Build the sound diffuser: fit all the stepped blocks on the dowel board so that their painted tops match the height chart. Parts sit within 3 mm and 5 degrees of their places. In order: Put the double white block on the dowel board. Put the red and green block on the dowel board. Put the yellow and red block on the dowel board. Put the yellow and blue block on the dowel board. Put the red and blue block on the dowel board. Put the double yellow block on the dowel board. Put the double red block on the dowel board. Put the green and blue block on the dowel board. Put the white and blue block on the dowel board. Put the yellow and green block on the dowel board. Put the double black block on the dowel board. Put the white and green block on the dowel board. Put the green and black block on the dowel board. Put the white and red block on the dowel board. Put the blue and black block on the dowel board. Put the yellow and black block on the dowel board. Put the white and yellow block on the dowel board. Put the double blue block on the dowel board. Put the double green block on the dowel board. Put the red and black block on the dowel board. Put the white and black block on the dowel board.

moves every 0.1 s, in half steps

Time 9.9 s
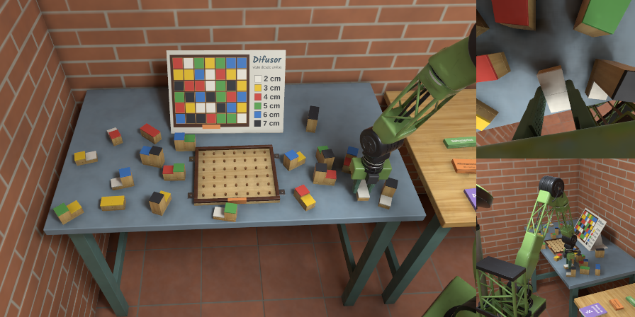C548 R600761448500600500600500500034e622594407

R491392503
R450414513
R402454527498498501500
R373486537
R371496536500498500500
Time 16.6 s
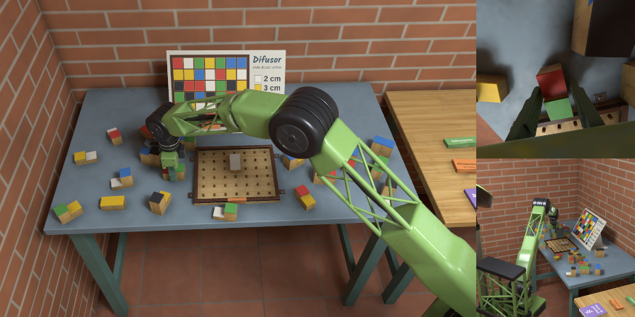C548 R446765468500600500498500600041e536652414

R500500500500500500460
R500500500500500500465
hold
hold
R500474500
R500444500
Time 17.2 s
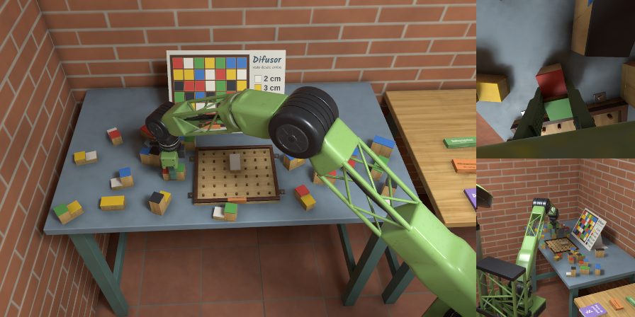C548 R447765468500600500498500600034e536651413

R500408500
R508396497
R547412484
R593448468
R618484462499498498500
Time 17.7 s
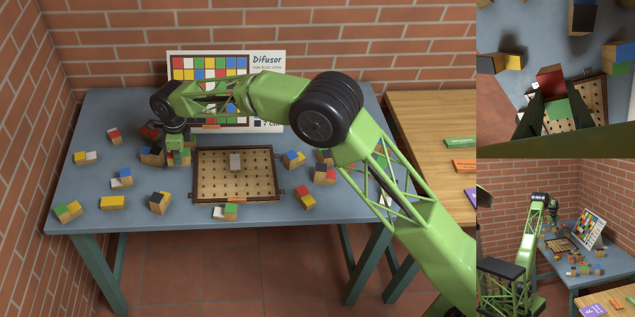C548 R453743465499600500498500600034e547635408

R621508458
R621524458499498498500
R623526458
R623522458497498499500
R617520460497498499500
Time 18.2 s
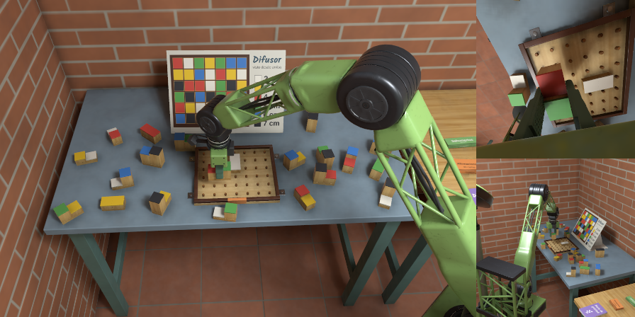C548 R489747453499600500496500600034e567616401

R593528468499498498500
R564540478
R532548489
R511540496
R500524500
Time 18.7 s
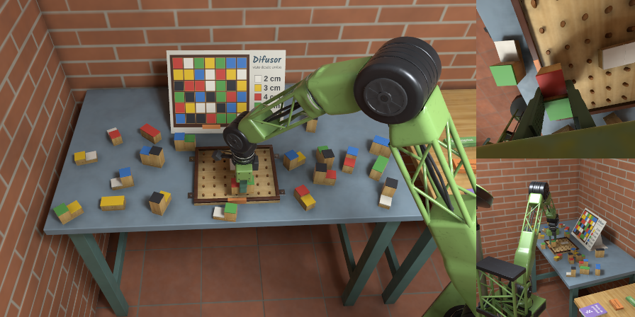C548 R504757447500600500495500600034e571612400

hold
R500500500
hold
hold
R500498500
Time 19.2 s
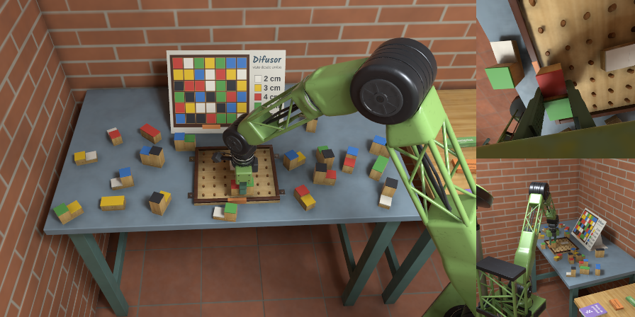C548 R504758447500600500495500600034e570613401

hold
R500498500
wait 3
R500502500
R501506502
R501510502
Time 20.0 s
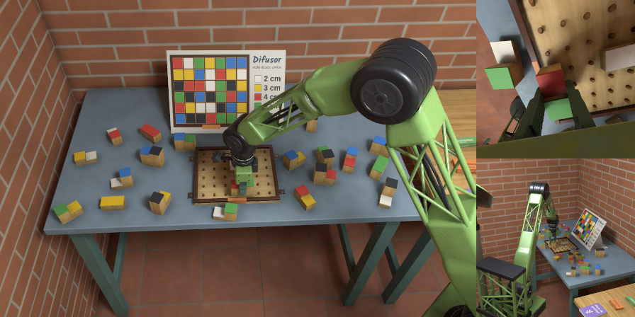C548 R504759448500600500495500600034e570613401

R500512500
R499512498
R500510500
R500510500
R500510500
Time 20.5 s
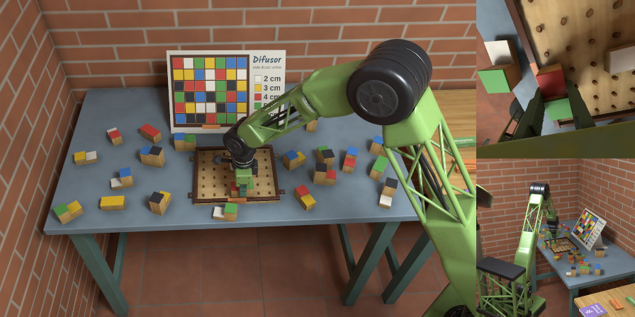C548 R504761448500600500495500600034e569614402

hold
R500502500
hold
hold
R500502500500500500510
R500502500500500500509
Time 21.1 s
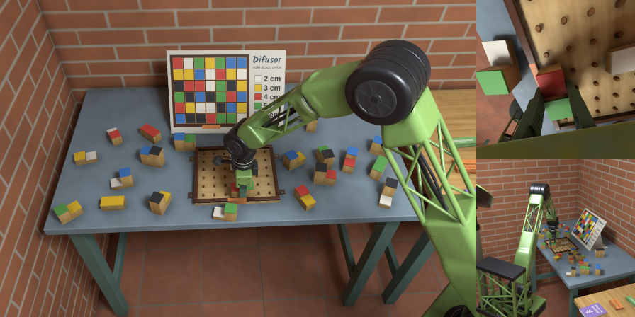C548 R504762448500600500495500600038e569615402

hold
hold
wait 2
R500472500
R506444500500502500500
R535430497501522502500
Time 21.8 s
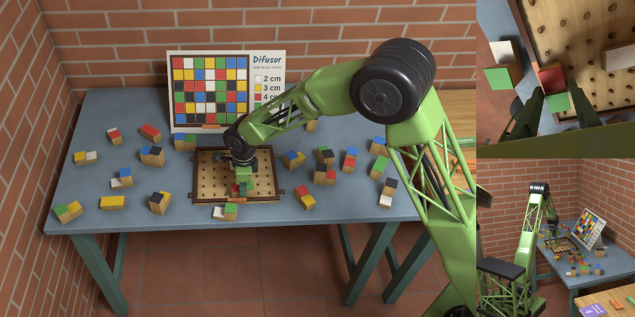C548 R504757447500600500496500600043e571612400

R570436495500546500505
R607460493500566500500
R628490490500580500505
R636508489500586500500
R633512488499586498500
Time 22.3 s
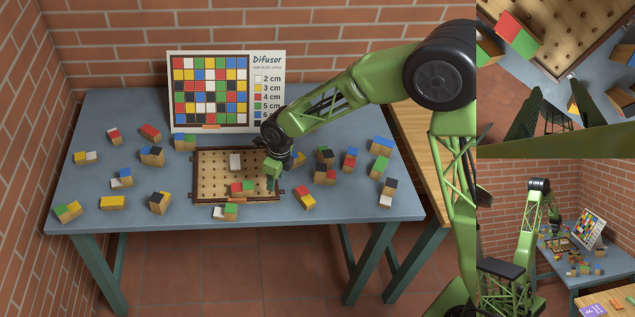C548 R532749445499600501555500584050e592599395

R619514491497576499500
R599518493497564499500
R564528495499540498500
R527534497501518497500
R506524500
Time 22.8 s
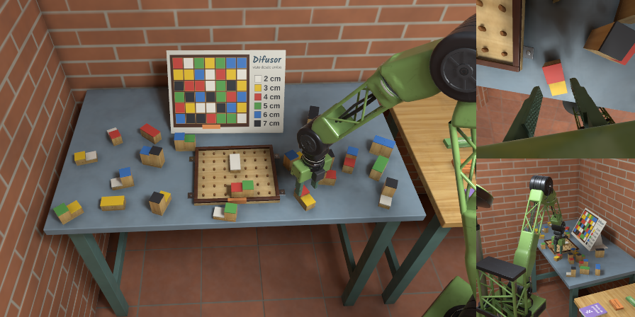C548 R554755443500600500588500548050e600596397

R502508499500500500500
hold
hold
hold
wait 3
R498502501
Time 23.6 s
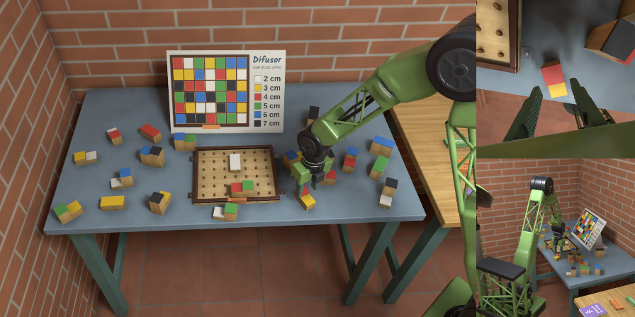C548 R554756443500600500588500548050e600597397

hold
R500500500
hold
R500514500
R500540500500502500500
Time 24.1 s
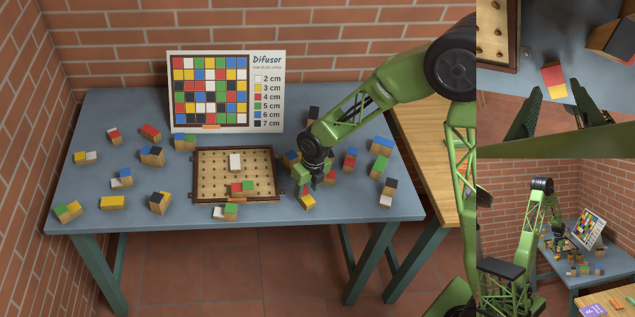C548 R554758443500600500588500548050e599597398

R500554500
R501550497
R501534497
R500516500
hold
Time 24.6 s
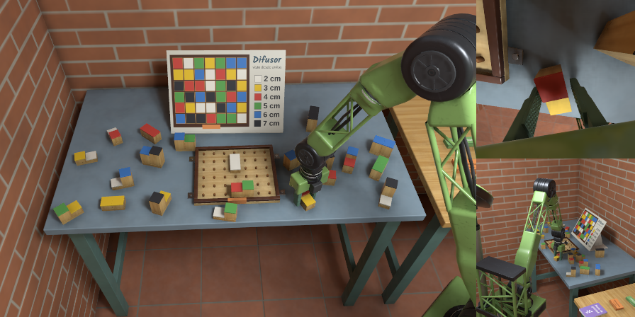C548 R554768443500600500588500548050e593602404

hold
R500500500500500500460
R500500500500500500460
R500500500500500500460
R500500500500500500462
hold
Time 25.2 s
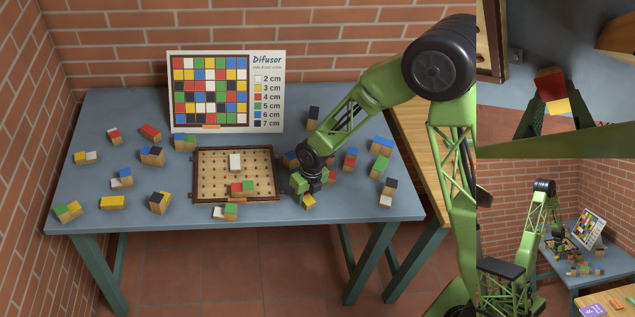C548 R554768443500600500588500548034e593602404

hold
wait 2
R500472500
R495444504500498500500
R477420520500484500500
R452418544499464498500
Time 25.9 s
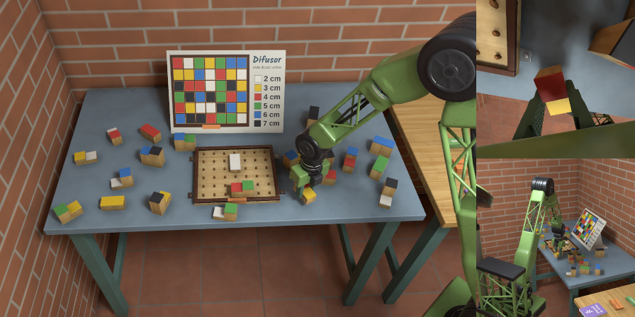C548 R553760443500600500587500549034e598598399

R428438569500446500500
R411466586500434500500
R400488596500426500500
R397492594500424500500
R401498593501426502500
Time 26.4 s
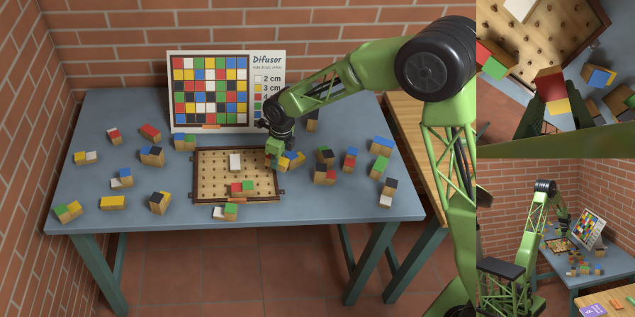C548 R529747467501600499541500591034e589606407

R404508590501428502500
R422526573503442501500
R444542553503458501500
R470548529501478502500
R491544510
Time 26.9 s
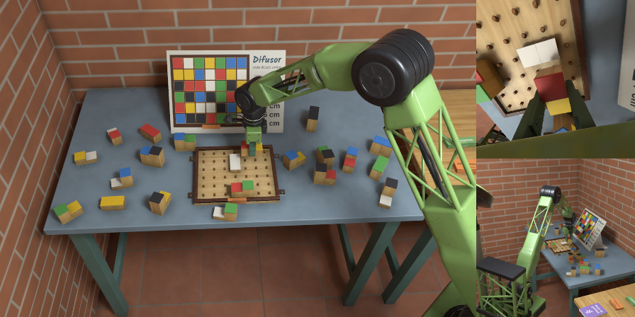C548 R511755484500600499495501600034e576620420

R500526500
hold
hold
hold
R500504500
R500508500
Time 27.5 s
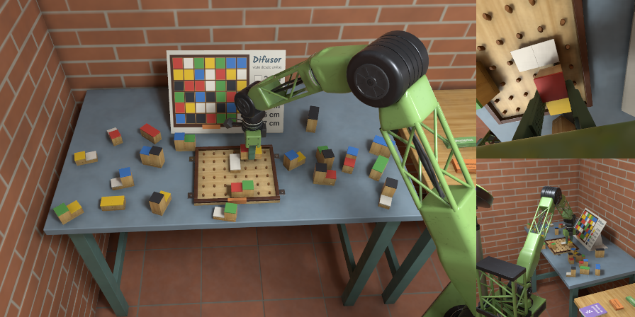C548 R511758484500600500495500600034e575621422

R500510500
R501510497
R499512498
R498512501
R498512501
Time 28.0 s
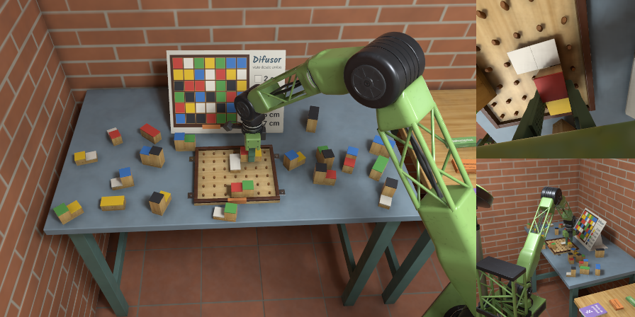C548 R511761484500600500496500600034e574623422

R498510501
R500510500
R500510500
R500510500
R500512500
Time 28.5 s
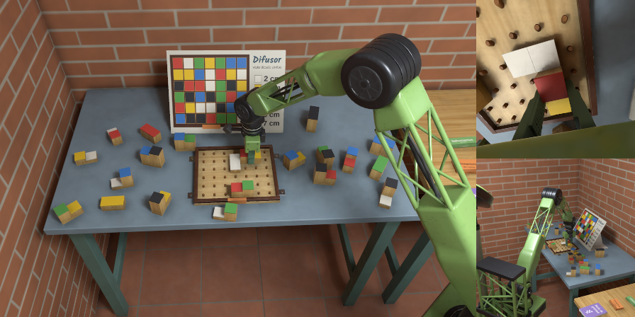C548 R511764484500600500496500600034e573624423

hold
hold
hold
R500502500500500500510
R500502500500500500508
hold
